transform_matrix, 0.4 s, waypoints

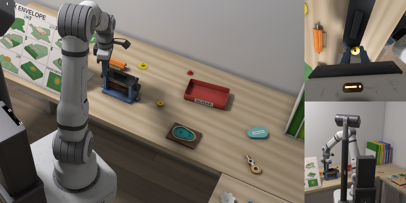R 404 282 118, 0 0 -100, -74 -67 0, 26. Base. Camera -347 -748 1205, 50 50 -70, 74 -67 6
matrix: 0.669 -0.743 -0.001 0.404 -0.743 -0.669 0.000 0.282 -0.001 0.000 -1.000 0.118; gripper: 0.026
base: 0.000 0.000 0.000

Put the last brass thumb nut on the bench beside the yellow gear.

matrix: 0.999 0.041 -0.001 0.404 0.041 -0.999 0.000 0.282 -0.001 0.000 -1.000 0.122; gripper: 0.013
base: 0.001 0.000 0.001
